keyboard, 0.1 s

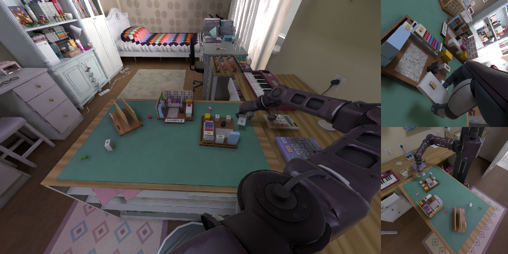R 264 434 481, 10 97 22, -91 0 41, 19, tips 12 17 104, 12 61 105, 6 36 56, -8 35 51, -18 34 45. Base. Head -38 46. Camera 533, 0 72 69, 100 0 0

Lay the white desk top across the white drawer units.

> a5 w4 e4 x15
